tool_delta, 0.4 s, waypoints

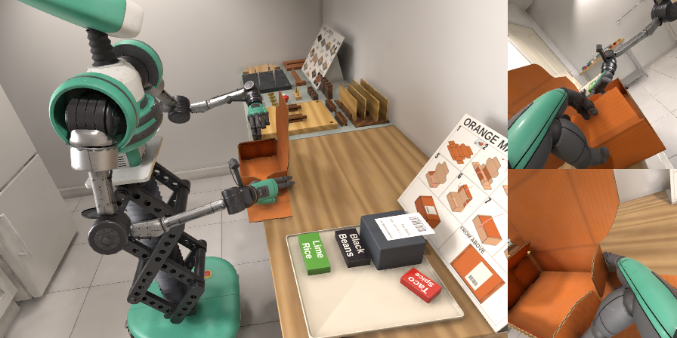R -42 646 905, -11 53 84, 99 -1 13, 96, tips 14 -30 114, 23 136 105, 4 143 114, -9 38 60, -19 38 55. L -57 572 1115, 5 87 -50, -9 50 86, 52, tips 15 -13 125, 24 -79 125, 6 -80 125, -10 -40 66, -21 -39 59. Base. Camera 1549, -6 54 84, 99 12 0

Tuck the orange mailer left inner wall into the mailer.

R494499508502503502500t505505503i502496504m500501499r500499499l499501504 L498503525480502503502i500498501m500500500r500500500l500500500 B500500500
